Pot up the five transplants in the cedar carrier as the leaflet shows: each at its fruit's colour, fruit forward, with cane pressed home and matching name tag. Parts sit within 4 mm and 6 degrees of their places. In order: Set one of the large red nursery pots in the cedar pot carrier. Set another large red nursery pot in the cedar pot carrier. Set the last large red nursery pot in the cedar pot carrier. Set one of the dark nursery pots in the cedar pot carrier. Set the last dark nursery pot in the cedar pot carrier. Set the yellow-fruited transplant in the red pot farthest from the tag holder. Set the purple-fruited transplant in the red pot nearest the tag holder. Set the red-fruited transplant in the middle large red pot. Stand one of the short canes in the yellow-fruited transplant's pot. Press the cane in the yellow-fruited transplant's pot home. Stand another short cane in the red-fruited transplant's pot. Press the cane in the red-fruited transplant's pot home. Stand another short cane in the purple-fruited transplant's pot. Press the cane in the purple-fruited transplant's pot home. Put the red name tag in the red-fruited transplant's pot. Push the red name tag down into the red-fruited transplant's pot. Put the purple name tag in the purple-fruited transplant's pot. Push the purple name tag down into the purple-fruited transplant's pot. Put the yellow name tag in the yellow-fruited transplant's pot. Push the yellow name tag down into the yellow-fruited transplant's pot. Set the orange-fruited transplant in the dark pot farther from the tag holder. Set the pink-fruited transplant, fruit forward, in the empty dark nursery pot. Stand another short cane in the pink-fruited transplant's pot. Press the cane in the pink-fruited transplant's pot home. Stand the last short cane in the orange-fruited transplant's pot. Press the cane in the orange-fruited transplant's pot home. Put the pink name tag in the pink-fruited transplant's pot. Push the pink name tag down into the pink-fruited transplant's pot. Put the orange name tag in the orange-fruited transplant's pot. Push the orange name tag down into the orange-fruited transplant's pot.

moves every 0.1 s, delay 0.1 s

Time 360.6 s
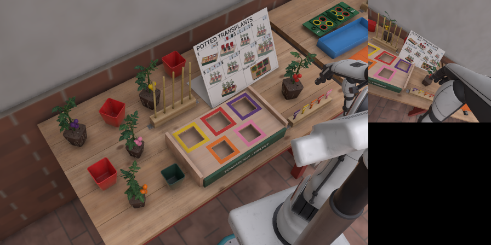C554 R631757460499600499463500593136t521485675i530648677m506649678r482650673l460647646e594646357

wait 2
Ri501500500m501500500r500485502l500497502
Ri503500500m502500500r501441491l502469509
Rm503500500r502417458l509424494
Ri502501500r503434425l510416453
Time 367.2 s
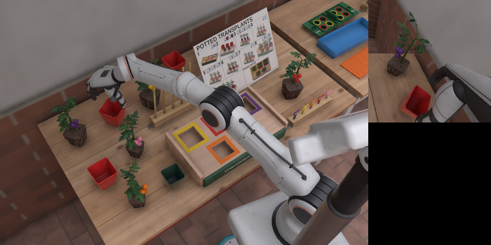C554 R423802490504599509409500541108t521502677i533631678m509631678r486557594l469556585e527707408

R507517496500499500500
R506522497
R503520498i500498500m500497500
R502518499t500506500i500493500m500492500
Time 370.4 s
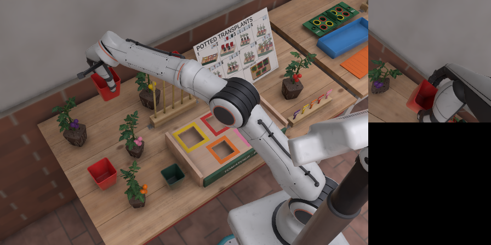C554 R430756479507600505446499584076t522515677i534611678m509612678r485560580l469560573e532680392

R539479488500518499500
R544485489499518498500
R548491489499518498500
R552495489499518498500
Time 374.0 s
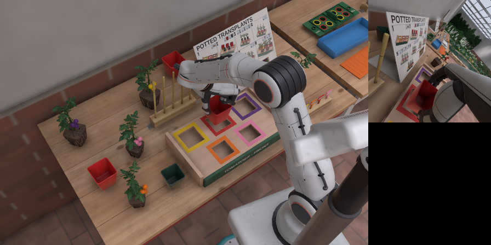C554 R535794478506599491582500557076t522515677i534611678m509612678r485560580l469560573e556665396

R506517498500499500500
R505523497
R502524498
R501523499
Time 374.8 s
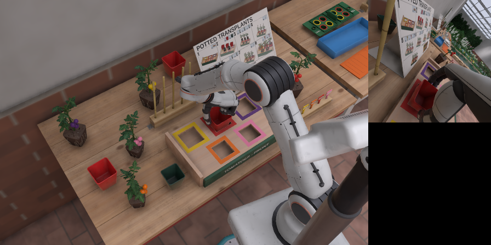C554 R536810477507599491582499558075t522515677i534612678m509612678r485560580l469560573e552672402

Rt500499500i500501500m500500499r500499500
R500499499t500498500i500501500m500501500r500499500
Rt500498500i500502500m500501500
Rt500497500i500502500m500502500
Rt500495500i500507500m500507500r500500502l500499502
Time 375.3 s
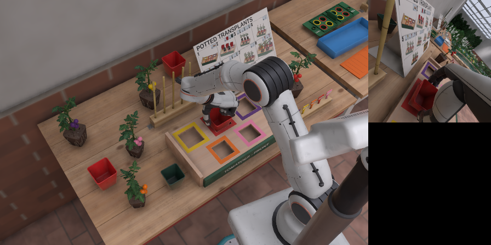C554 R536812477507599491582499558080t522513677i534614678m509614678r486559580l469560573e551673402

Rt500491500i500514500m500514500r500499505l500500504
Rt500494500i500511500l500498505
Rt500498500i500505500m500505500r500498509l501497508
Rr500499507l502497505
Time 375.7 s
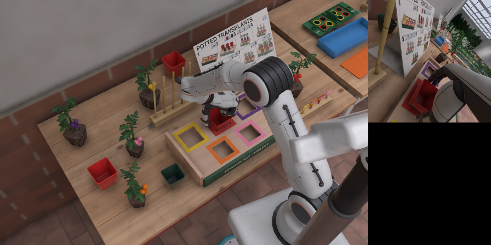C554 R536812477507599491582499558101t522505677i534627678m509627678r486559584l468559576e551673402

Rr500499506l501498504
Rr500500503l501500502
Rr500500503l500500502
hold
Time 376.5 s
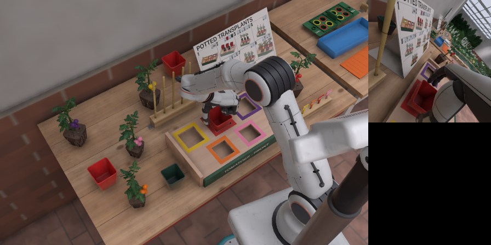C554 R536808477507599492582500558101t522505677i534628678m509628678r486557594l470555585e552671401

R476463498500492499500i500503500m500503500
R467461498500489499500
R462461497500488500500
R460462497500487500500
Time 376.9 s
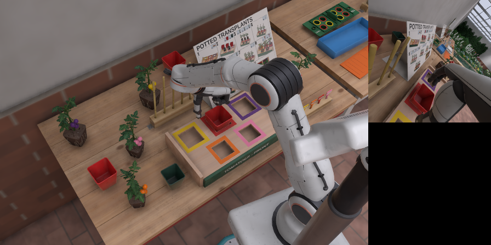C554 R525791477508599493573499568107t522503677i534631678m509631678r486557594l470555585e553666394

R460462497500487500500
R460464495499487501500
R458465493499487501500
R458468490500487501500
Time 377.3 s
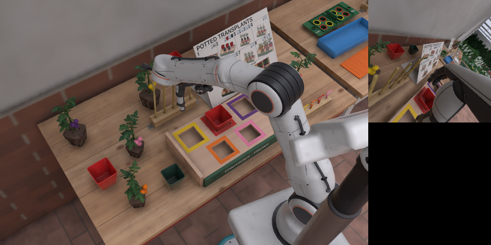C554 R509777475510599494560499580107t522503677i534631678m509631678r486557594l470555585e552662387

R455470488500487501500
R455475484500487500500
R454480481500486501500
R454484477499487501500
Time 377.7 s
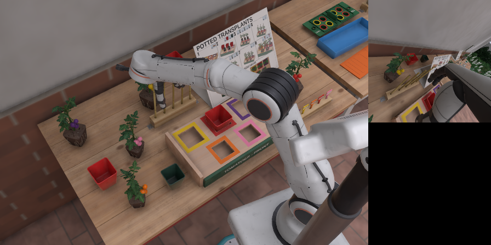C554 R486764469511599497541498591107t522503677i534631678m509631678r486557594l470555585e549662383

R455487474499487501500
R455493472500487501500
R456496471500488501500
R455498469499488501500
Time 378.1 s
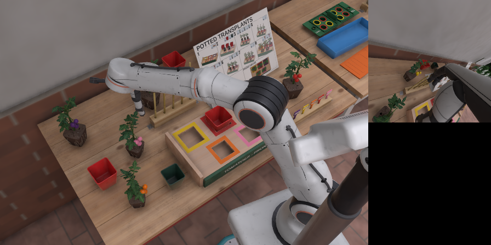C554 R465759458512599498522499598107t522503677i534631678m509631678r486557594l470555585e543664378

R456499469499488501500
R456500468500488502500
R455500468500488502500
R456501468500488501500
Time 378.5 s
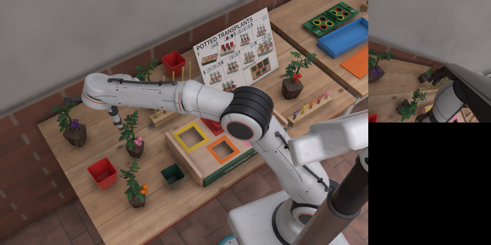C554 R445759444512599500504499600107t522503677i534631678m509631678r486557594l470555585e536668374

R457504468499487501500
R459511468499485502500
R463519468500484502500
R471529470500483502500
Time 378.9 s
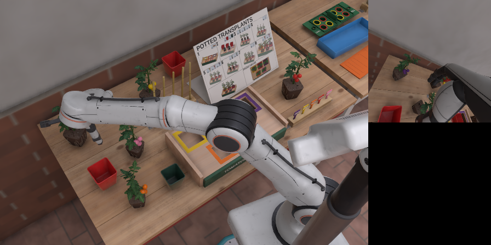C554 R428762432512599502486500599107t522503677i534631678m509631678r486557594l470555585e527674370

R478538472499482502500
R490546478499483502500
R500551484500484502500
R507551488500486502500
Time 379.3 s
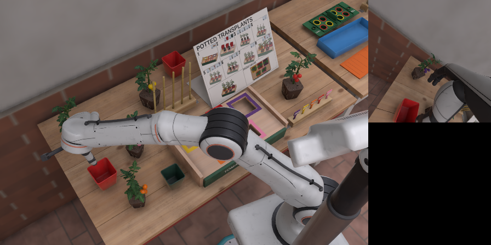C554 R418778420511599505460500592107t522503677i534631678m509631678r486557594l470555585e524677367

R511548491499488502500
R511538495499491501500
R510527497499494501500
R506513499499497501500
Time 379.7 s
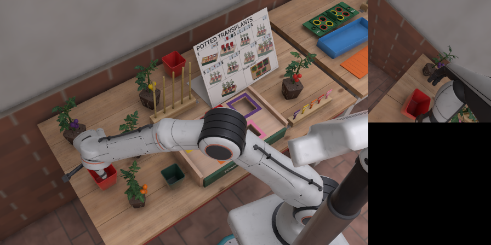C554 R421800416510599506443500582107t522503677i534631678m509631678r486557594l470555585e523678368

R504504500
R502499500500500501500
hold
hold
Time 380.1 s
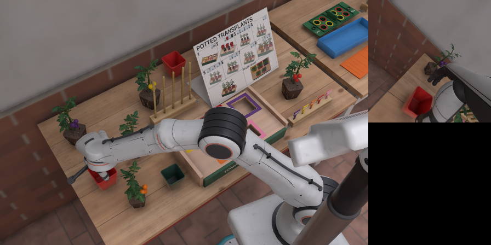C554 R422802416508599506441500581107t522503677i534631678m509631678r486557594l470555585e523678368

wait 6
R505508500500499500500
R509517499
R508522499
R504520499t500503500i500499500m500497500
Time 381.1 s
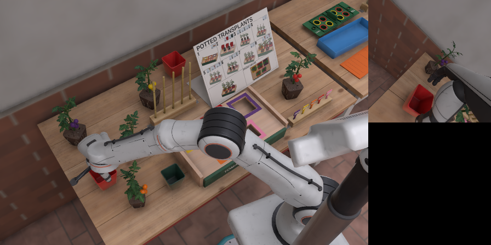C554 R424806416509599506441500580107t522503677i534631678m509631678r486557594l470555585e522679368

R503518499t500508500i500493500m500492500
R502515499t500512500i500489500m500488500
R501508499t499511500i500489500m500488500
Rt499510500i500489500m500488500
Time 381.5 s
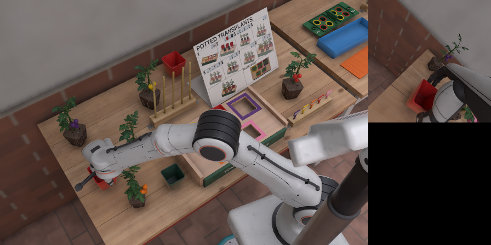C554 R425814415509599506441500581092t522510677i534624678m509623678r486557594l470555585e520682369

Rt500509500i500490500m500495500
Rt501500500i500501500m500500499r500500499
R501499500500499500500t501505500i499502500m500499499r500500497l500500498
Rt500508499i499500499m500496499r500500496l501500496
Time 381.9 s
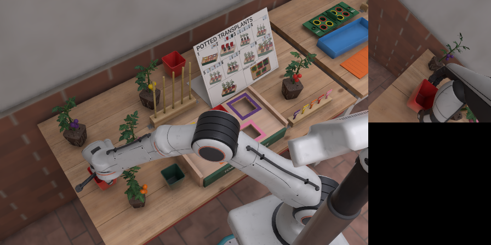C554 R425815415509599506441500580079t521516677i534615678m509616678r486557594l470555585e519683369

Ri499498499r500500496
Rt500509499i500494499m500492499r500500496l501501496
Ri500494500r500500496l501501496
Rt500510499m500492499r500501496
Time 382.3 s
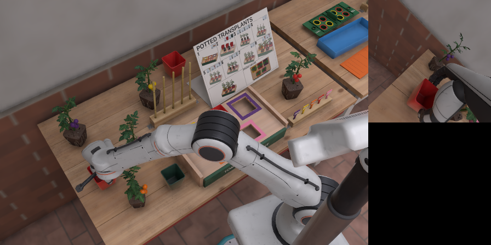C554 R425815416509599506440500580077t522518676i533616678m509616678r486557589l470556580e519683369

Rr500501496l500501497
Rt500510500r500501496l500501497
R501497499
R501486499m500494499r499501497l500501497
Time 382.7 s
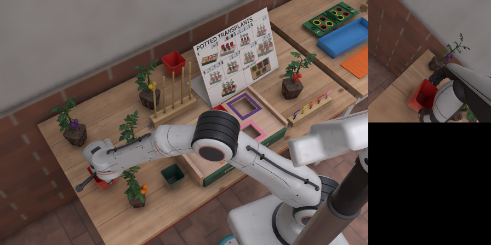C554 R425815416509599506440500580076t522518676i533615678m509615678r486558584l470557576e519683369

R500473498
R493462495i500497500r499502498
R487457490l500501499
R484453486
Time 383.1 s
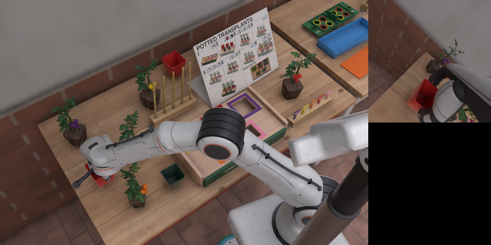C554 R423805414508599506440500580076t522517677i534615678m509615678r486559581l469559573e523678368

R485452483r500502499
R489451481
R494450480
R500450481500500500500
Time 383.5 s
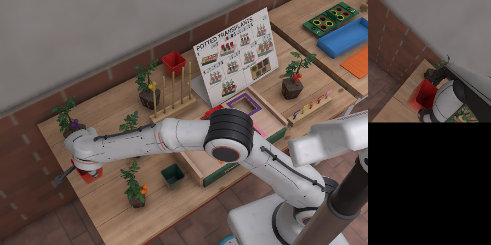C554 R416785408508599506440500580076t522517677i534615678m509615678r486561580l469559572e526673363

R505450484
R514451491
R522452498
R528457506
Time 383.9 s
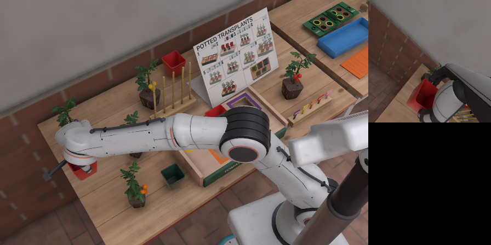C554 R418763401508599507440499580076t522517677i534615678m509615678r486561580l469559572e535665360

R530462510
R526472510
R518480508
R510490505
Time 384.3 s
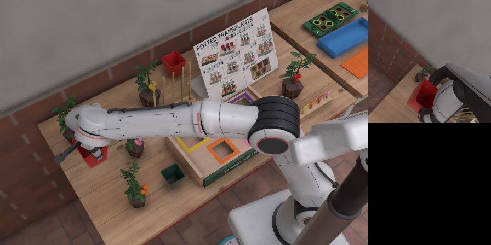C554 R429747404507600506440499580076t522517677i534615678m509615678r486561580l469559572e548657359

hold
hold
hold
hold
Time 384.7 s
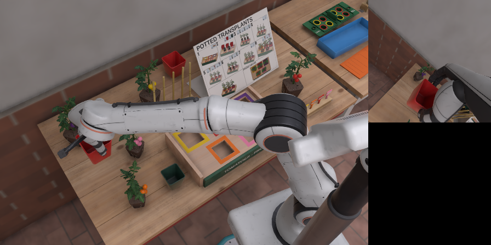C554 R432745405508599506440500580076t522517677i534615678m509615678r486561580l469559572e549656359

B502495500
B506487500
B511478500
B516469500
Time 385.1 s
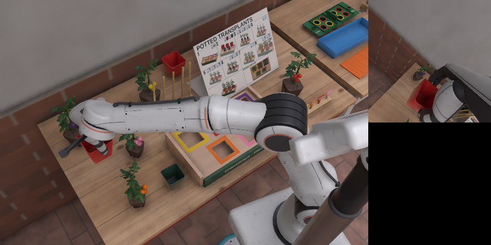C554 R433745407509599506440500580076t522517677i534615678m509615678r486561580l469559572e551656361

B519461500
B522455500
B525450500
B527445500
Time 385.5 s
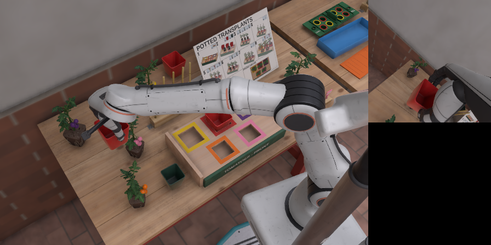C554 R444745418509599506440500580076t522517677i534615678m509615678r486561580l469559572e564656375

B529442500
B530440500
B530439500
B528441500
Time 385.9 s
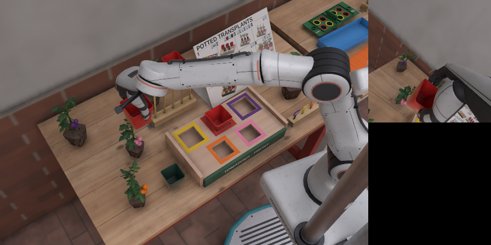C554 R465745442509599506440500580076t522517677i534615678m509615678r486561580l469559572e582656396

B527444500
B526448500
B524453500
B520460500
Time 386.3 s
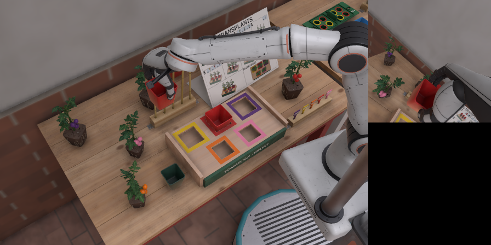C554 R481745460508599506440500580076t522517677i534615678m509615678r486561580l469559572e601656416

B516466500
B512474500
B508484500
B504493500
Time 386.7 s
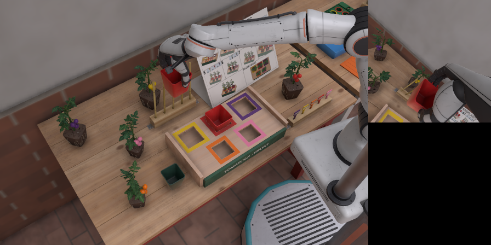C554 R494745474508599506440500580076t522517677i534615678m509615678r486561580l469559572e612656429

hold
hold
hold
hold
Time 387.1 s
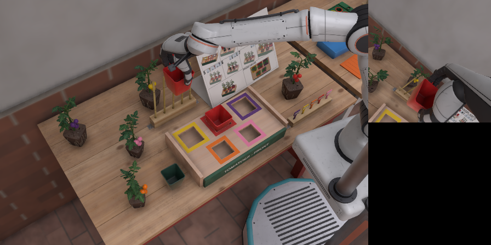C554 R496745476508599506440500580076t522517677i534615678m509615678r486561580l469559572e614656430

hold
hold
R504511495
R506524490
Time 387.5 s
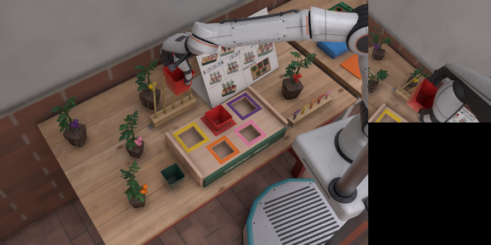C554 R496745476508599506440500580076t522517677i534615678m509615678r486561580l469559572e614656430

R508535486500501500500
R509540485
R510543483500501500500
R510544482
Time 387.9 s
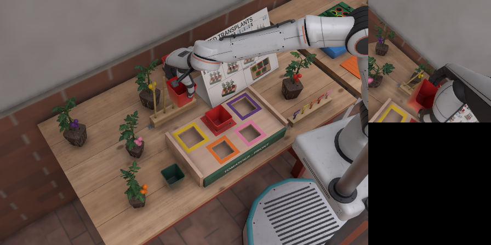C554 R499759471509599506441500581076t522517677i534615678m509615678r486561580l469559572e613656429

R511545483500501501500
R511546482500502500500
R510543483
R509539484500501500500
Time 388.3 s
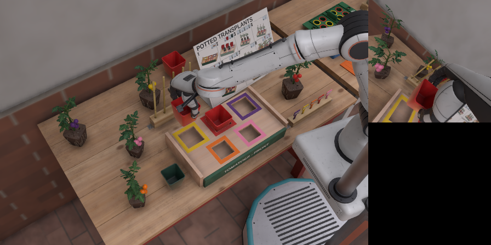C554 R503777464509599506442500581076t522517677i534615678m509615678r486561580l469559572e608659427

R507530488t499510499
R506521492
R504511496
hold
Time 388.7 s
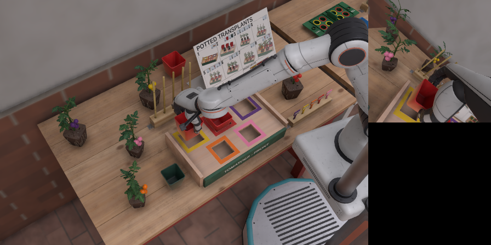C554 R506794458509599507443500582076t521517677i534615678m509615678r486561580l469559572e602662425

hold
hold
hold
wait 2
R505507498500501500500
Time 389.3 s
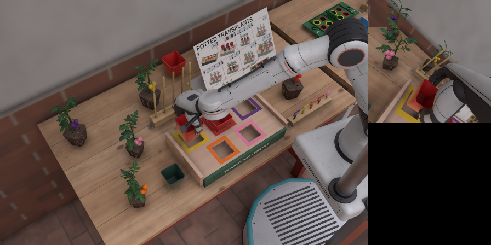C554 R506795458509599506443500582076t521518677i534615678m509615678r486561580l469559572e602662425

R508515497
R506522498
R503524499
R502524500
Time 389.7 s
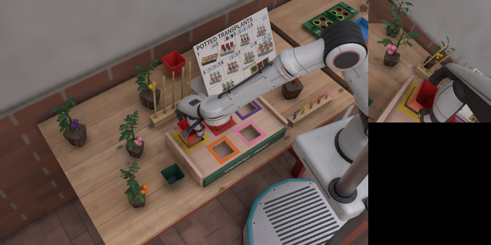C554 R508802457509599506444500583076t521518677i534615678m509615678r486561580l469559572e600664425

R501521500
R501515500
R501510500t501508500i500498500m500495500
R501505500t500503500i500499500m500498500
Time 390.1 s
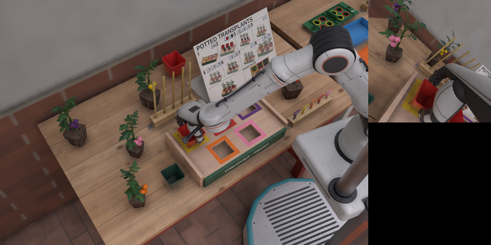C554 R508811457509599506444500583076t521518677i534615678m509615678r486561580l469559572e595668425

Rt500499500i500501500m500501500
Rt500498500i500501500
Rt500498500i500502500m500501500
Rt501498500i500502500m500502500
Rt501495500i500506500m500505500r500499502l500499502
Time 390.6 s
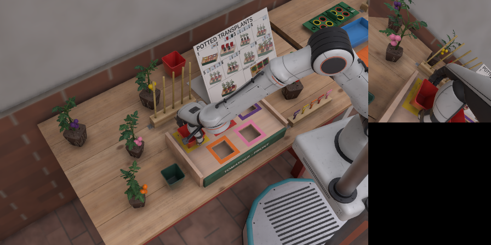C554 R508811457509599506444500583080t520515677i534617678m509617678r486561580l469559572e594669425

Rt500491500i500510500m500511500r500500505l500500504
Rt500492500i500508500m500508500r500498505l500499505
Rr500495506l501497508
Rr500497506
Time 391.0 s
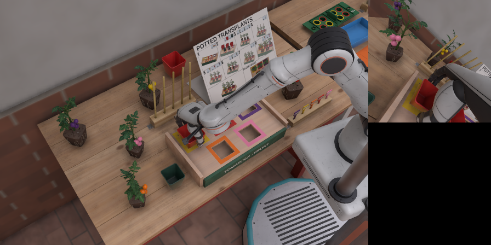C554 R508811457509599506444500583098t521507677i534626678m509627678r486560584l469559576e594669425

Rr500498505l501499503
Rr500500503l501500502
Rr500500503l501500502
hold
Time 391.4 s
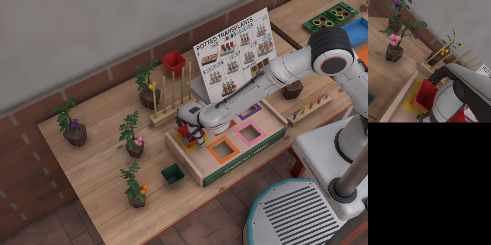C554 R508811457509599506444500583100t521505677i534627678m509627678r486556591l470556582e594669425

R501497500r500501502
R501487500
R502475501t500497500i500503500m500503500
R504464506i500504500m500504500
R507459513t500497500
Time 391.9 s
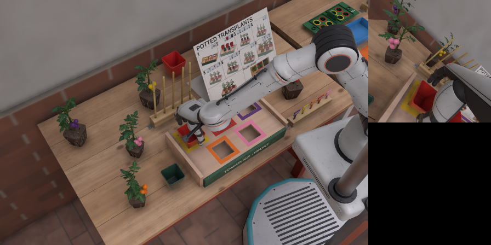C554 R508808457509599506444500583101t521505677i534627678m509627678r486557594l470556584e597666425

R509454519
R511452521
R511452522
R511452522500500499500
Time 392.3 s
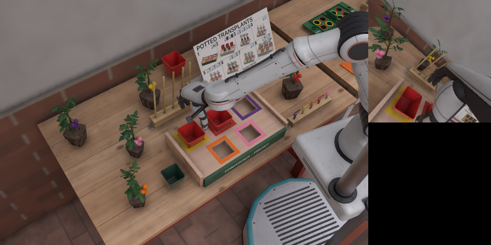C554 R511789463508599506444499583107t521502677i534631678m509631678r486557594l470556584e610658427

R511453523
R510452524
R508456528
R505460534
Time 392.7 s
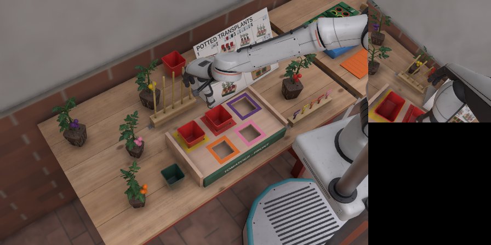C554 R515769473509599506444500583108t521502677i534631678m509631678r486557594l470556584e622652429

R500471542500500499500
R495481548
R491492550
R489497551
